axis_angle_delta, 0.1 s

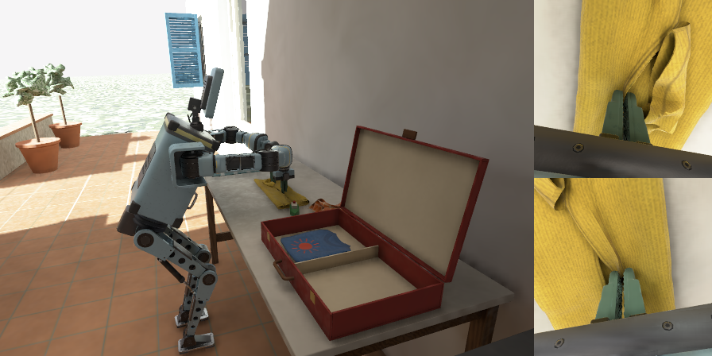R 575 -33 816, 1 -1 -100, 100 0 1, 5. L 574 141 819, 1 0 -100, -100 1 -1, 3. Base. Camera -64 -1702 1480, 29 90 -31, 95 -32 -3

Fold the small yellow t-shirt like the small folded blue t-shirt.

right position: 0.3 0.0 -0.2; rotation: -0.78 0.58 -0.23 0.1; gripper: 0.6
left position: 0.4 0.0 -0.2; rotation: 0.54 0.20 0.82 0.1; gripper: 0.6
base: 0.0 0.0 0.0
